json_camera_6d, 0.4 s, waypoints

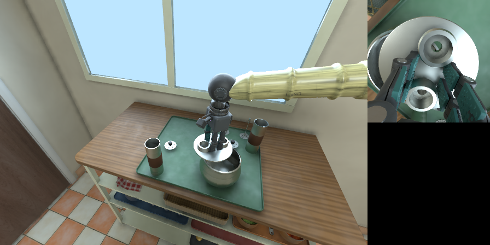R 116 77 617, 0 78 62, -28 -60 75, 39. Base. Camera 602, 0 -78 -62
{"arm": {"position": [0.116, 0.077, 0.617], "rotation": [-0.961, 0.171, -0.217, -0.276, -0.598, 0.752], "gripper": 0.039}, "base": [0.000, 0.000, 0.000]}

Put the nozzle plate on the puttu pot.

{"arm": {"position": [0.132, 0.087, 0.607], "rotation": [-0.961, 0.173, -0.216, -0.277, -0.599, 0.751], "gripper": 0.030}, "base": [0.000, 0.000, 0.000]}
